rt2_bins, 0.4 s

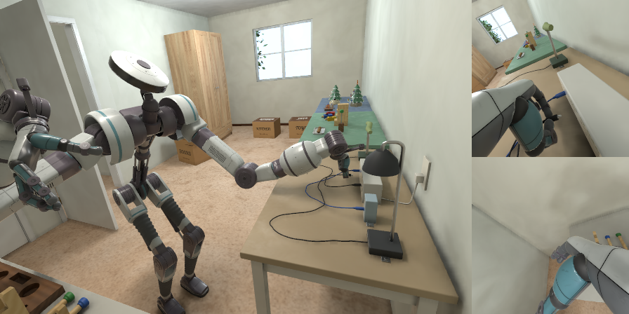R 552 -472 428, 75 46 -48, 27 -87 -41, 119, tips 21 -14 152, 30 130 154, 6 130 155. L 843 545 33, 15 6 -99, 34 -94 0, 0, tips 24 -44 133, 29 -68 135, 9 -56 78. Base. Camera 1152 -624 609, -61 71 -35, 78 62 -11

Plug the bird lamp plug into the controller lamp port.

0 128 128 128 128 128 128 0 128 128 128 128 128 128 128 128 128 138 131 128 128 128 128 255 128 129 129 128 127 129 128 128 127 128 128 128
